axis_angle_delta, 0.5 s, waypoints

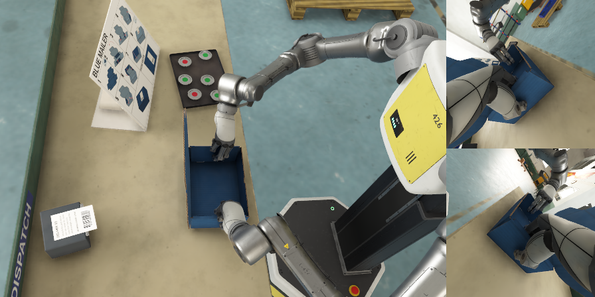R 555 -176 43, 31 13 -94, -3 99 12, 8, tips 17 40 131, 25 65 134, 6 64 133, -11 48 60. L 560 70 44, 30 -14 -94, 7 99 -13, 9, tips 17 -42 131, 26 -68 134, 7 -67 134, -11 -48 61. Base. Camera 725 492 1141, -15 -52 -84, -99 10 11

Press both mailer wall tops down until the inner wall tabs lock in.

right position: -0.1 -0.1 -1.5; rotation: -0.71 0.45 -0.54 1.8; gripper: 0.0; thumb: 0.1 1.6 -0.6; index: -0.1 -0.8 -0.3; middle: 0.0 -0.7 -0.3; ring: 0.0 -0.1 0.0
left position: -0.1 0.1 -1.6; rotation: 0.84 0.48 0.25 1.7; gripper: 0.0; thumb: 0.1 -1.5 -0.6; index: -0.2 0.8 -0.3; middle: -0.1 0.9 -0.4; ring: 0.0 0.1 -0.1
base: 0.0 0.0 0.0
